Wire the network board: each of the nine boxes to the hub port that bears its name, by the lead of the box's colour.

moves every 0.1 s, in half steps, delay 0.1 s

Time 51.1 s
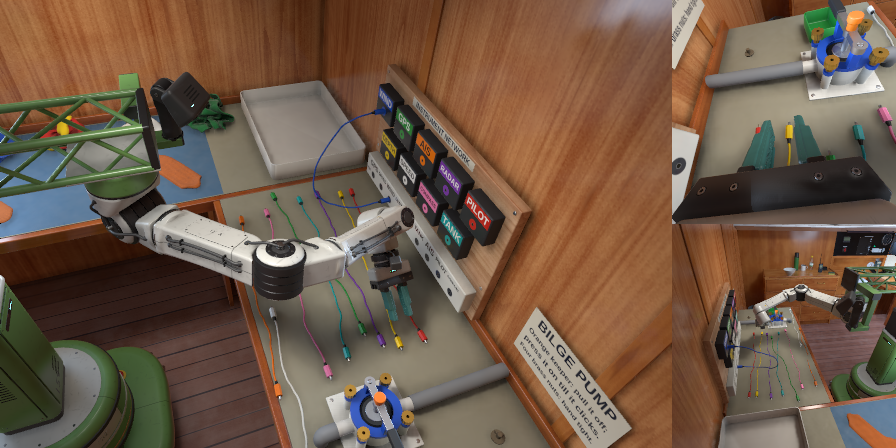C546 R555747408529567432408500461030e485680391

R502542498
R500518500
hold
R500500500
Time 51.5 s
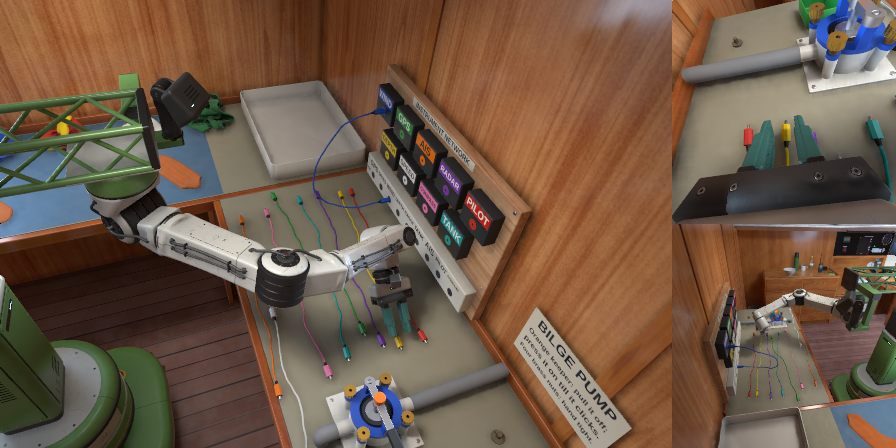C546 R556757406527567431407500464030e485687392

hold
hold
R502520498
R503538497
R503544497
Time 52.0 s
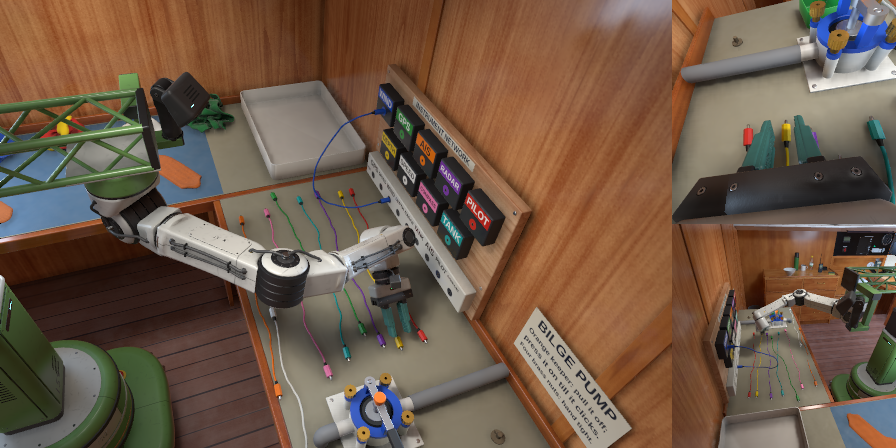C546 R556759406527567431407500463030e485688392

R503534497
R502520498
hold
hold
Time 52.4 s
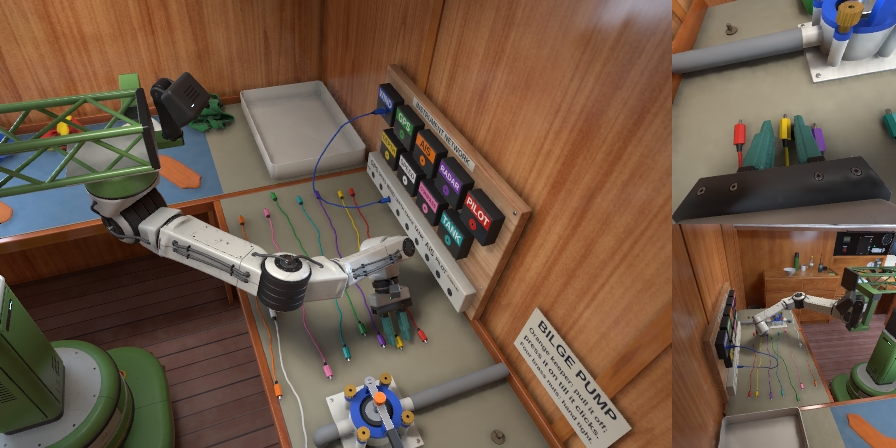C546 R557766405527567431407500463030e486692394

R500500500500500500470
hold
hold
hold
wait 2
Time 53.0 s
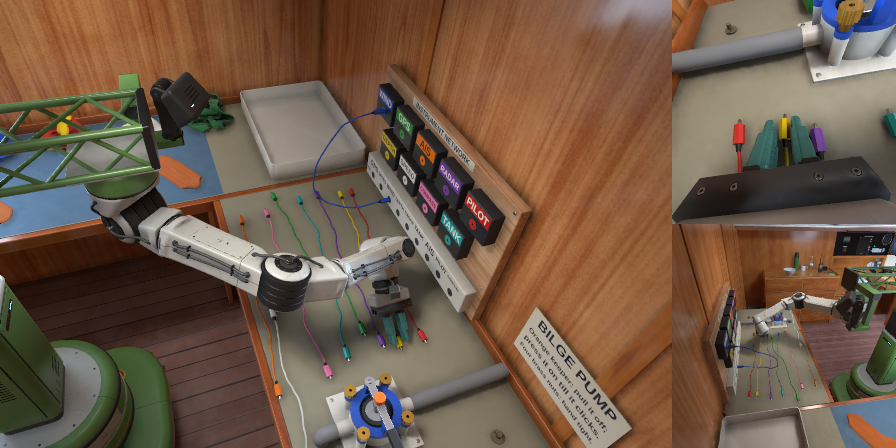C546 R557766405527567431407500463018e486692394

hold
hold
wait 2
R493480506
R481458508
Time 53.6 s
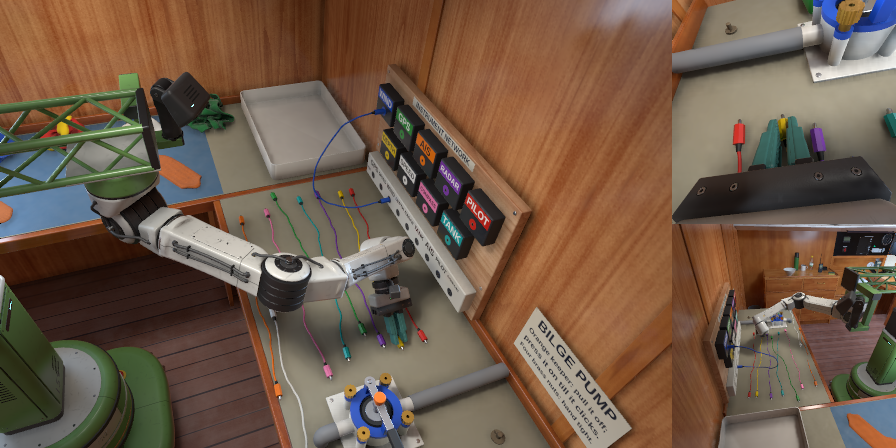C546 R557766405527567431407500463014e486692394

R462434502
R441420493500500500500
R429414483500498500500
R429416475500494500500
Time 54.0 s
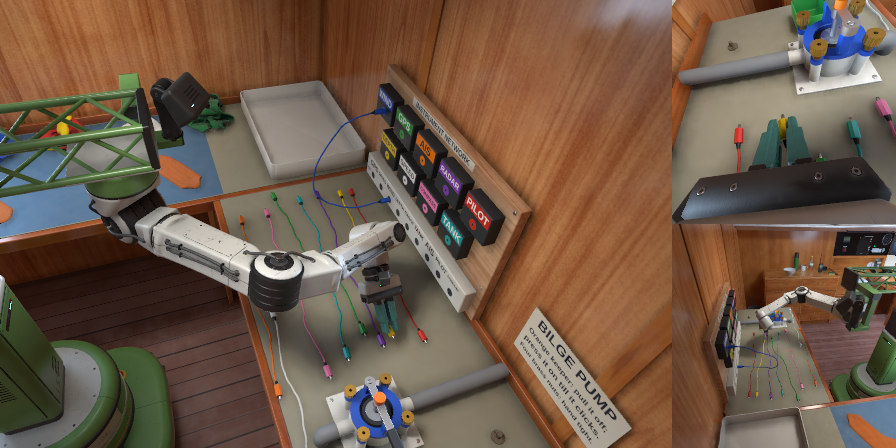C546 R547752405528567431407501463014e483684387

R440412468498486500500
R451402466498478500500
R462396466500474502500
R468396466500470502500
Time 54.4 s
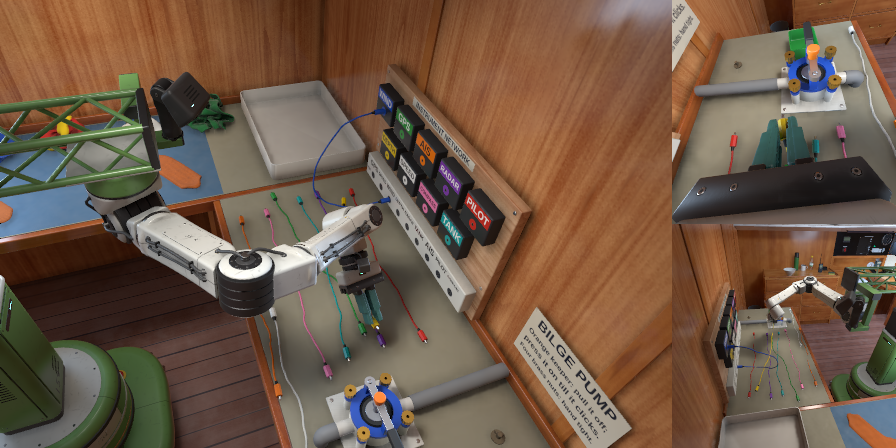C546 R536733399536566435413500452014e472669374

R470396468500468500500
R470396468500468500500e403450444
R471396470500468500500e403478442
R472398474500468500500e404504439
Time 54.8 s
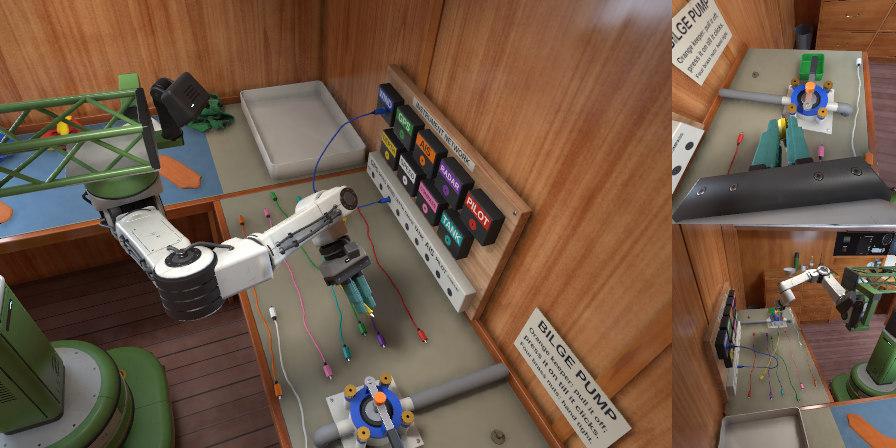C546 R529711392550567445426500433014e453654362

R473404488500464500500e414502456
R475416506500462500500e423494468
R481438535500460500500
R489464560500460500500
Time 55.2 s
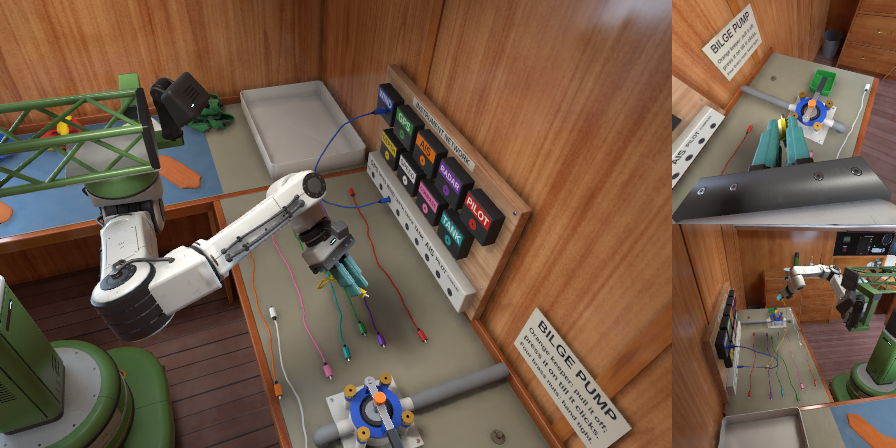C546 R523692391562567460446500416014e434653353

R498496584500462500500
R505520603500466500500
R509536613500470500500
R510544610500474500500
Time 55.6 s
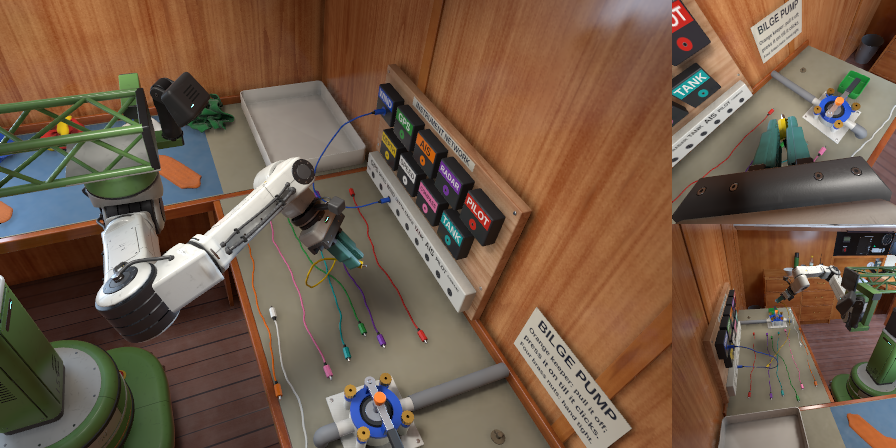C546 R523692410571567477470499405014e436654353

R510548608500474500500
R512548608502474500500
R510546608502476500500
R510546608500476500500
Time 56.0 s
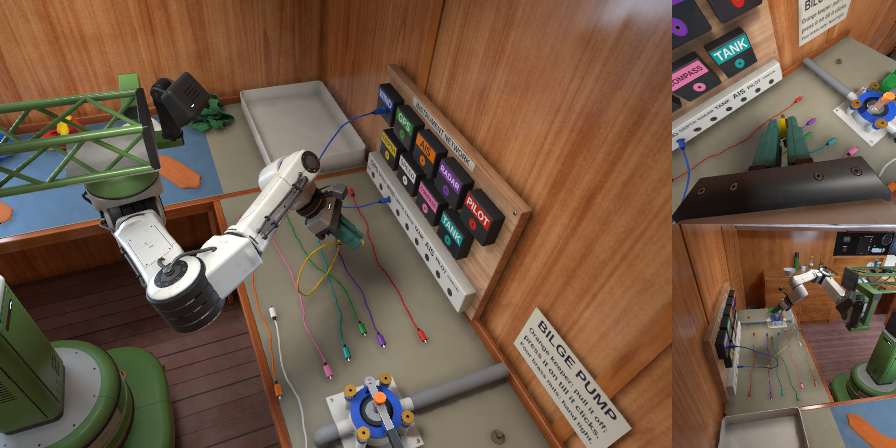C546 R526702433574567491488500401014e451657360

R510546610500474500500e572516556
R510546608500474500500e568520559
R510546608500476500500
R508546609500476500500
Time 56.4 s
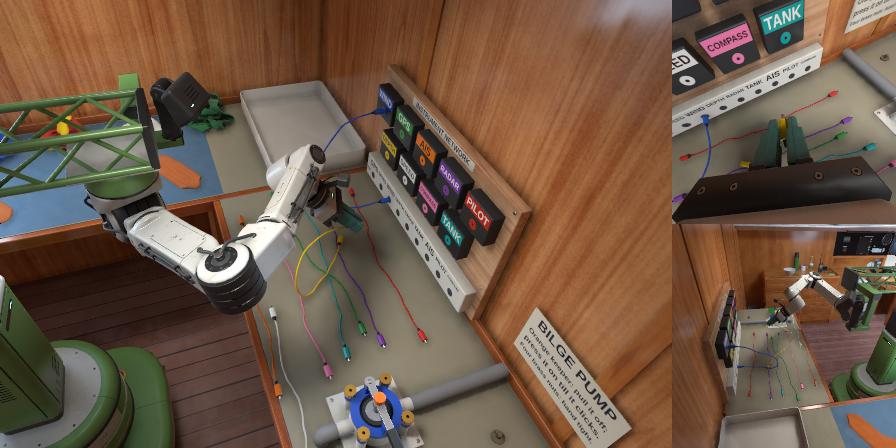C546 R528712456574567504506499400014e467662371

R508546609500474500500
R509546607500474500500
R511548606502476500500
R517552603502478500500e544536568
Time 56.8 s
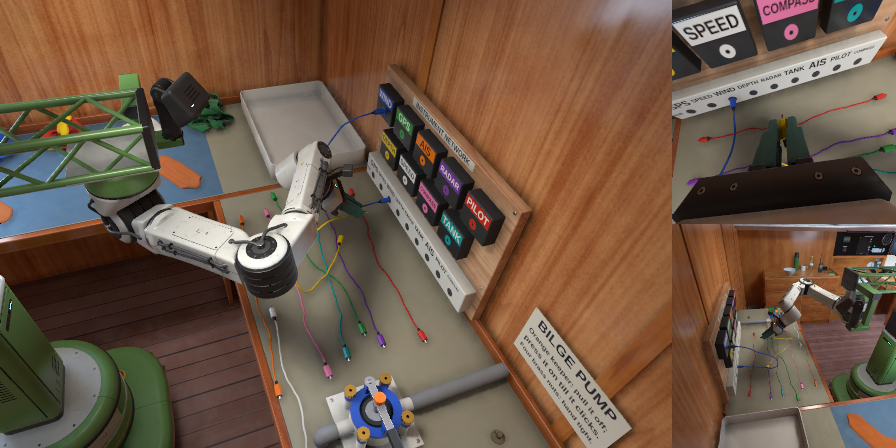C546 R530722479572567517524499403014e480669385

R536558586500482500500e537528565
R556564567500488500500e529526557
R572568549
R580566535
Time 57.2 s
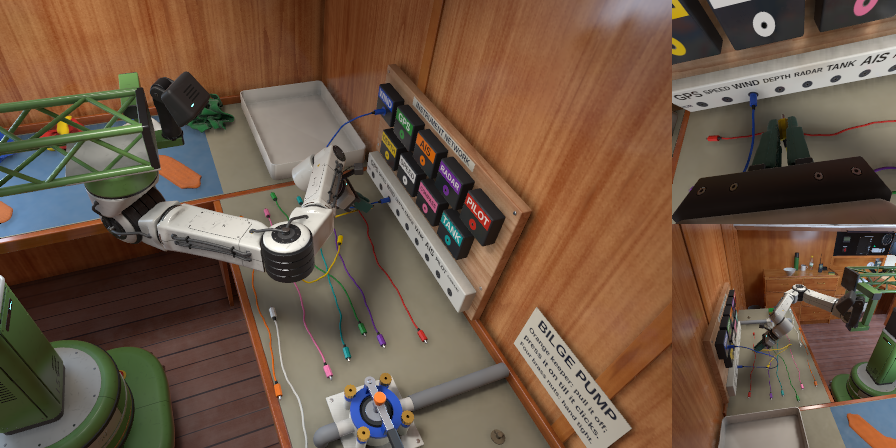C546 R539735496570567525535499406014e488676399

R575556524
R564542519
R541526511
R521510503
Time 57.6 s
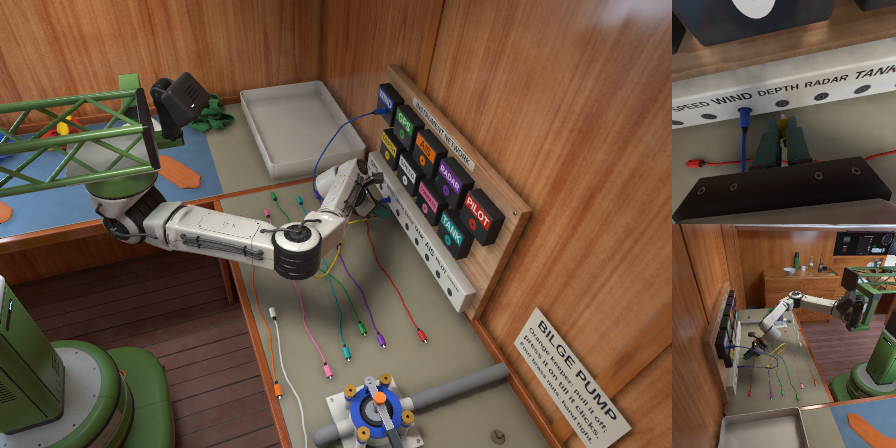C546 R553746502570567525535499406014e492685408

R508500498
hold
hold
hold
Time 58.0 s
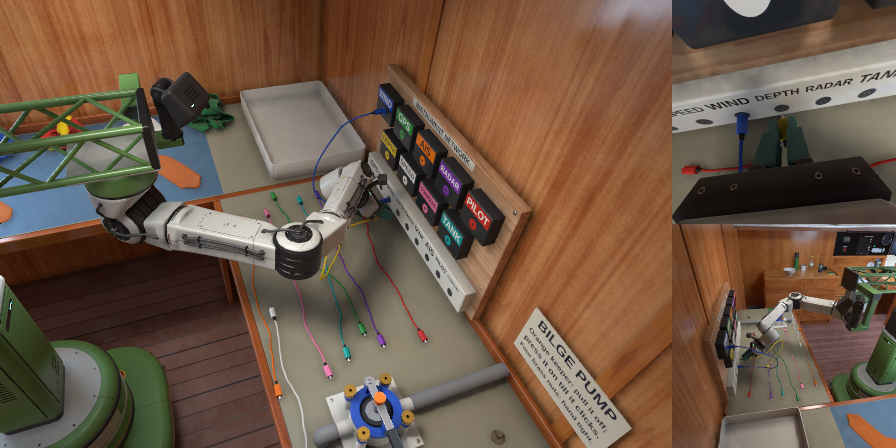C546 R555747502570567525535500406014e492687409

hold
hold
R502498500
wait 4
R505500503
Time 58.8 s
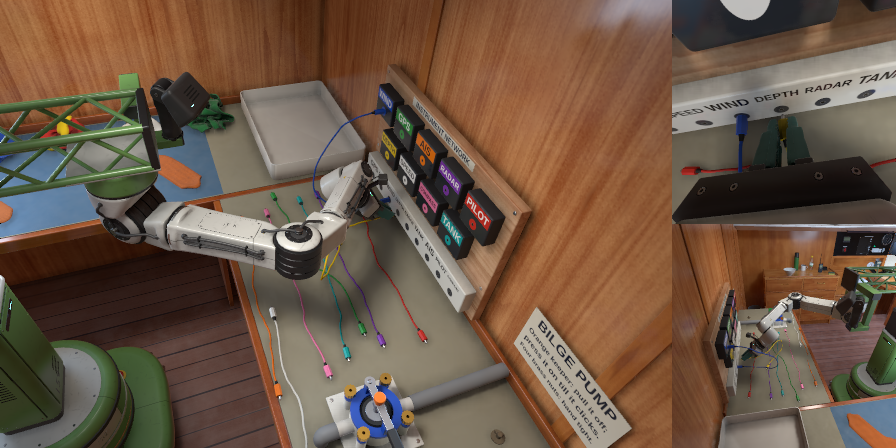C546 R555747502570567525535500406014e492687409

R509500504
R511500504
R509500504
R509500504
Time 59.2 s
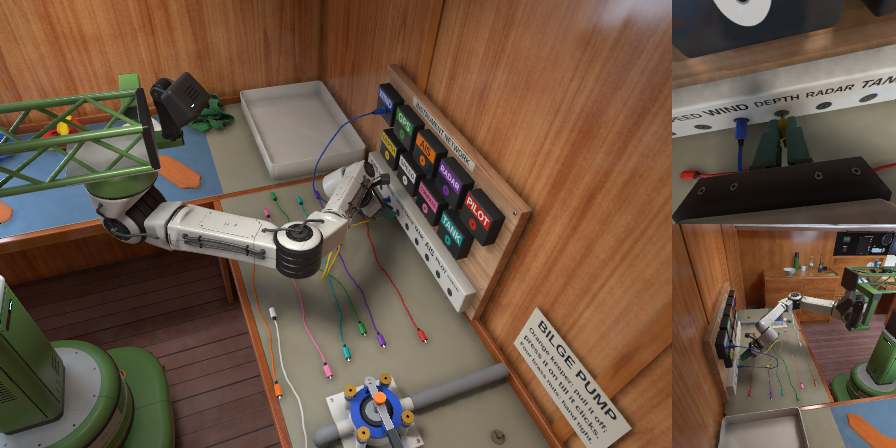C546 R557747502570567525534500406014e492687410

R511500504
R513500503
R515500505
R517500504
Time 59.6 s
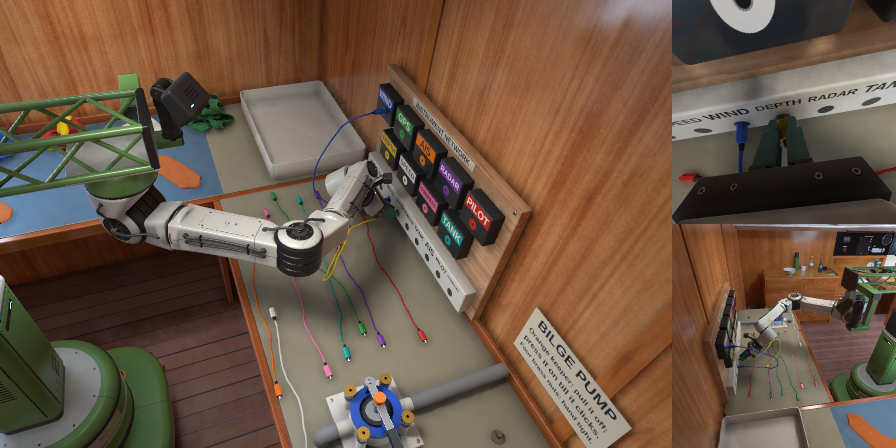C546 R558747503569567525535500406014e493687412

R520500506
R520500506
R500500500500500500500
R500500500502500498500
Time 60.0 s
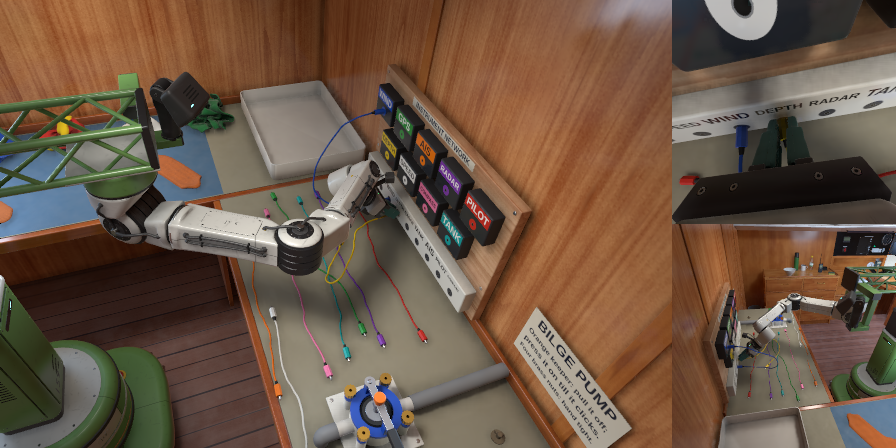C546 R559747504569568525535499406014e493687413

hold
hold
hold
hold
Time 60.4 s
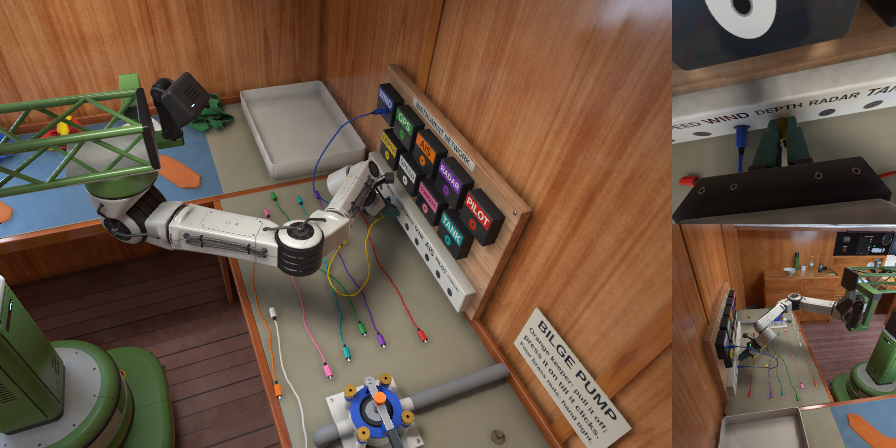C546 R559747504570567525535500406014e493688412

hold
hold
hold
hold
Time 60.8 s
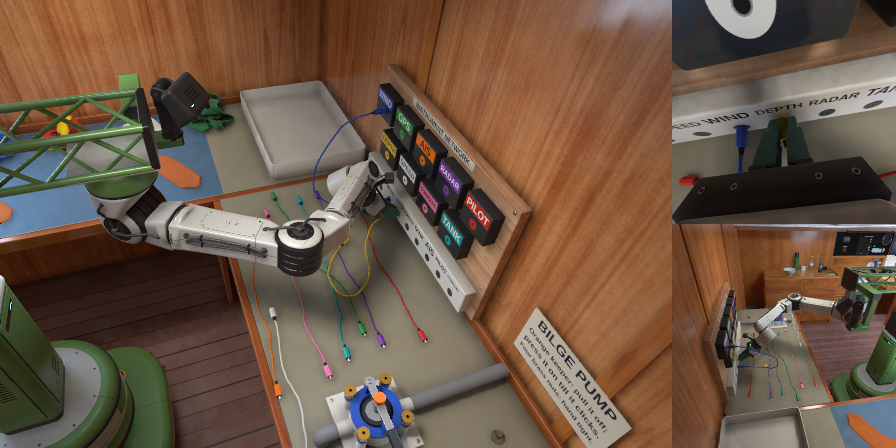C546 R559747504570567525534500406014e493688412

R502498500500500500513
hold
hold
hold
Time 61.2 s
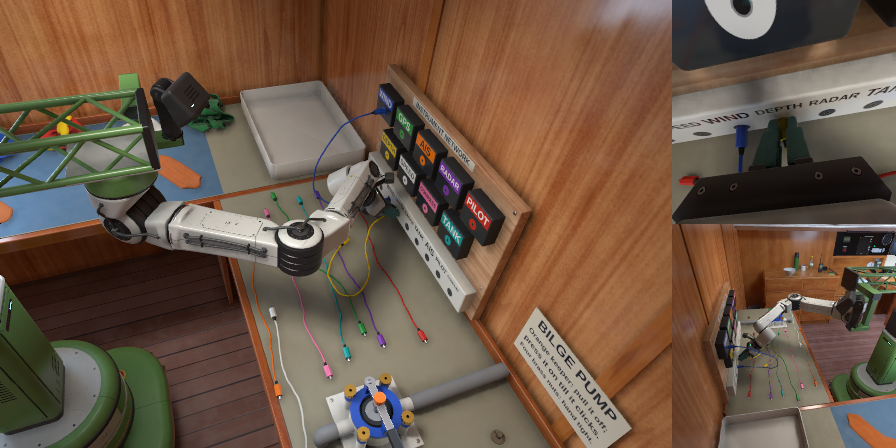C546 R559747504569568525535500406014e493687412

hold
hold
hold
hold
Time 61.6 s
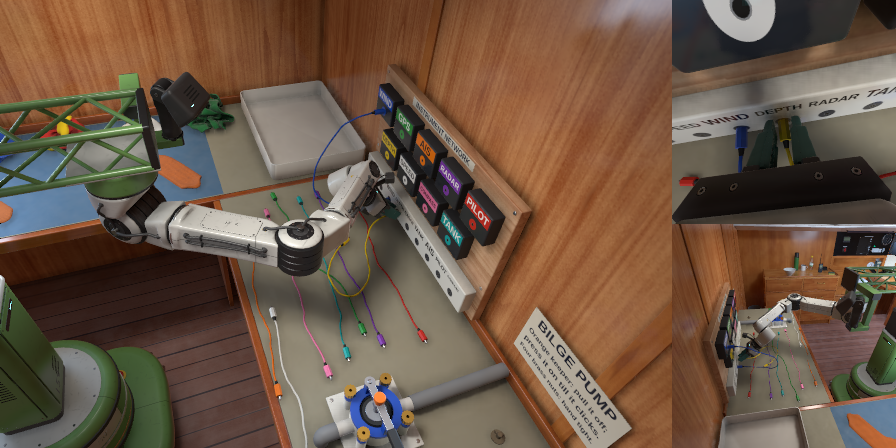C546 R560747504569567525534500406026e493687412

R493496497
R482484494
R466468487
R444450480
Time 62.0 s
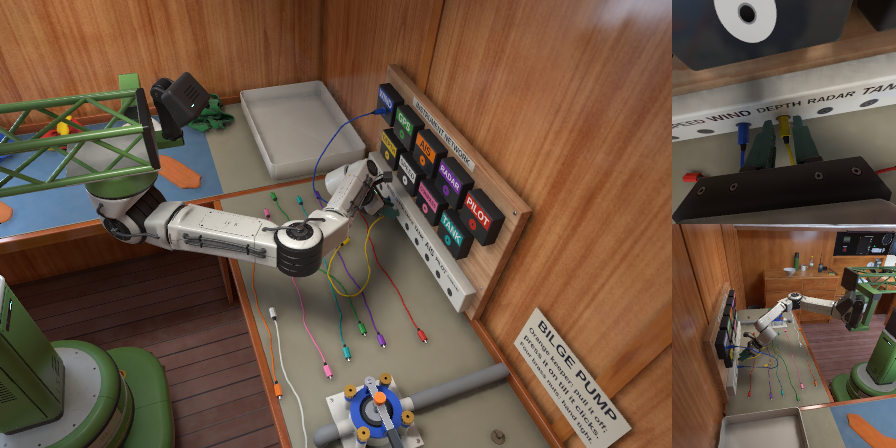C546 R557745503570567525534500406027e492687411

R426440473
R415442468
R415458468500496500510e479460451
R417478469500490500500e477470452
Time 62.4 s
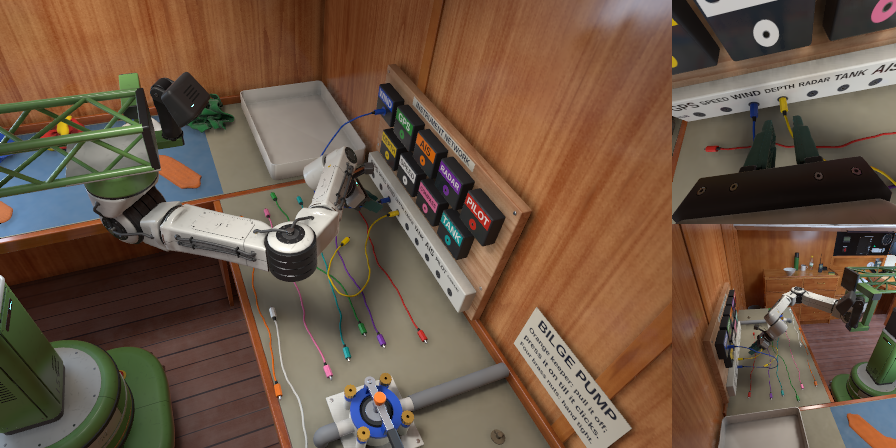C546 R542733497570567526535500406027e490679402

R427504475500482500500
R441536482500474500500
R457564489500470500500
R470586492500474500500
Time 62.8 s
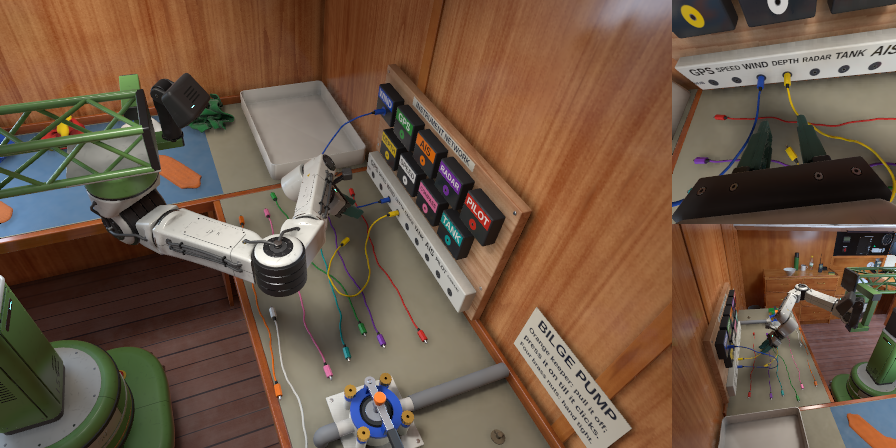C546 R528737492565567536548500412037e485677392

R480592494500480502500e491554477
R489582496500488502500e496548493
R495560497e498538498
R498536500
